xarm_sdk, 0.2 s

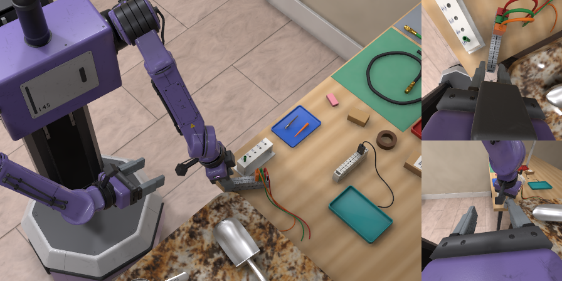R 438 70 191, -9 95 -30, 98 15 17, 69. L 499 265 54, 16 29 -94, 88 -48 0, 29. Camera 1248 -275 1701, -45 29 -84, 56 83 -1
right.set_servo_cartesian([437.7, 69.7, 190.7, 150.9, -69.9, 126.1])
right.set_gripper_position(623)
left.set_servo_cartesian([499.4, 265.3, 53.9, 179.8, -19.1, 61.5])
left.set_gripper_position(266)

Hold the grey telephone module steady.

right.set_servo_cartesian([424.4, 123.9, 157.1, 167.9, -64.3, 101.4])
right.set_gripper_position(569)
left.set_servo_cartesian([501.6, 270.8, 93.2, 180.1, -10.4, 61.4])
left.set_gripper_position(239)
